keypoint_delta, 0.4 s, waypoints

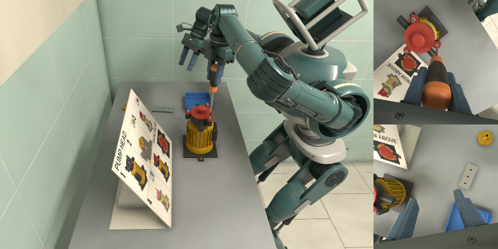R 8 529 1136, -35 91 -22, -53 0 85, 56. L 104 460 889, -7 100 -3, 61 2 -79, 29. Base. Camera 808, 2 59 80, 100 -3 0

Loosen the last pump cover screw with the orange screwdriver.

R500500500500500500500500500 L499500493463500536536501496
